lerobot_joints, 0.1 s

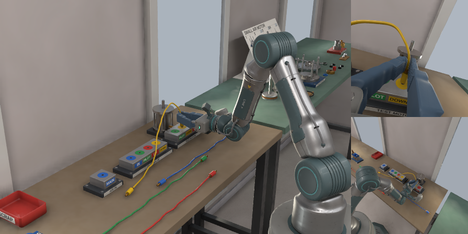R joints 48 34 125 150 69 10, 551 -415 942, 93 -36 -3, -36 -93 1, 8. Torso joints 46. Camera 173 1267 1664, 21 -90 -39, -97 -23 0
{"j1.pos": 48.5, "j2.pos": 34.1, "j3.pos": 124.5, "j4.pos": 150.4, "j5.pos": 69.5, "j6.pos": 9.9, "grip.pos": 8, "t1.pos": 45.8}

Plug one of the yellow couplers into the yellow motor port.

{"j1.pos": 48.5, "j2.pos": 35.1, "j3.pos": 124.3, "j4.pos": 150.4, "j5.pos": 69.2, "j6.pos": 9.6, "grip.pos": 5, "t1.pos": 45.7}
